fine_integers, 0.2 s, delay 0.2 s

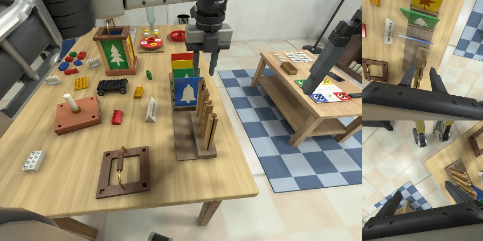R 366 -171 1111, 0 0 -100, 0 100 0, 110. L 552 77 996, 0 0 -100, 37 -93 0, 37. Base. Head 16 48. Camera 116 22 1258, 64 18 -74, 28 -96 0
36550,-17066,111127,-5,31411,7,11000,55227,7675,99612,30845,5940,-5,3728,0,0,0,2791,8378

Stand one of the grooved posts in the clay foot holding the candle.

36555,-17075,111120,-3,31413,10,11000,55222,7674,98694,30847,5904,0,3728,-14,1,-1,2785,8374
